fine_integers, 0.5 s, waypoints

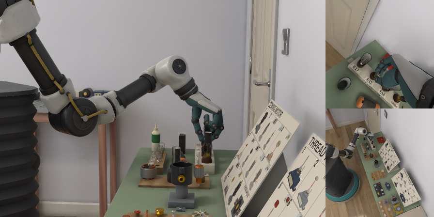R 591 -295 67, 0 1 -100, 82 -57 0, 9, tips 16 34 124, 24 59 125, 7 58 125, -10 40 58, -21 40 53. Base. Camera -418 -1202 357, 67 73 -15, 74 -68 1
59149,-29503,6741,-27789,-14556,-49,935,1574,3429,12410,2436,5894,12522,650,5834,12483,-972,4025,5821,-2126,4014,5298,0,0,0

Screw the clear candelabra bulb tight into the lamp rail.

59285,-29356,6741,-31386,-120,98,0,1599,4472,12107,2273,5411,12383,600,5436,12326,-994,4044,5790,-2135,4148,5124,4,-9,1
